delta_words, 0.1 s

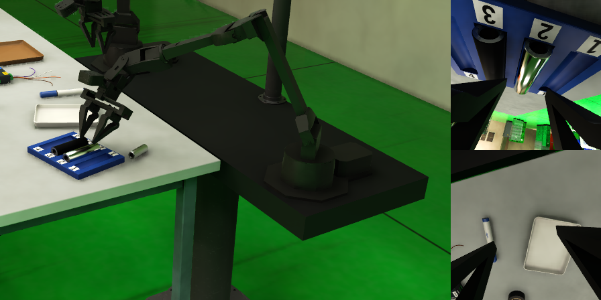R -309 658 2002, 2 100 0, 58 -1 -81, 66. L -281 777 1668, -42 77 -48, 76 1 -65, 43. Camera 837, 3 43 90, 100 -7 0

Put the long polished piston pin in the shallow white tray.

R tipaway 0 L left 10 down 16 near 13 tipaway 0
